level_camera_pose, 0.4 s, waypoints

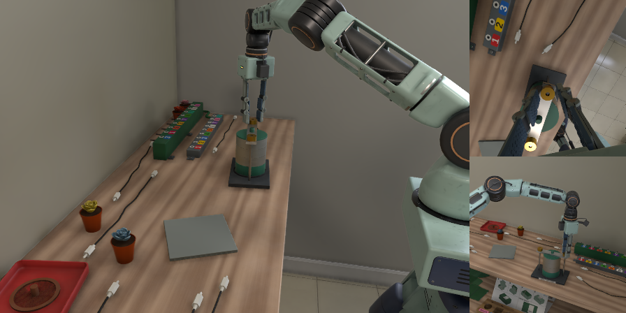R 70 369 1161, 0 100 -1, 88 1 48, 37. Base. Camera 1391, 1 40 92, 100 -3 0
R517592540500600499588501548037 B500500500

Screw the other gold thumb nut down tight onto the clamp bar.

R517592540500600500535500594037
